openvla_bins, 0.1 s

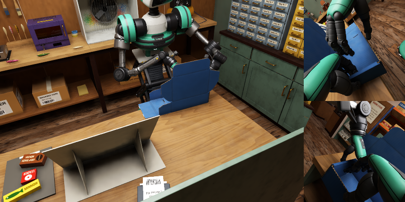R 225 -124 1338, 35 88 33, 71 -2 -70, 63, tips 15 3 125, 21 78 126, 6 84 125, -13 92 121, -27 92 108. L 302 -70 1333, 6 82 57, 91 -28 30, 16, tips 13 -30 125, 20 -60 125, 4 -62 125, -12 -62 122, -27 -60 109. Base. Camera 1584, -6 -81 -58

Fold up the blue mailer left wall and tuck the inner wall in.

121 128 122 134 116 130 208 128 124 128 128 132 128 127 132 128 128 131 128 128 131 127 128 128 128 128 128 128 3 128 128 128 128 128 128 128 128 128 128 128 128 128 128 128 128 128 128
